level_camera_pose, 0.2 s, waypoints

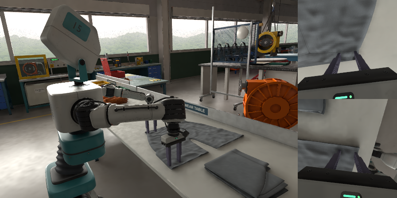R 105 602 911, 0 100 0, -85 0 -52, 54. L -12 602 1327, 1 100 1, -85 1 -52, 54. Base. Camera 1417, -1 25 97, 100 5 0
R526651478500600500415500448054 L497650582501600501415501448054 B500500500

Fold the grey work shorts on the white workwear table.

R528651479500600500415500448038 L498652582500600500415500448041
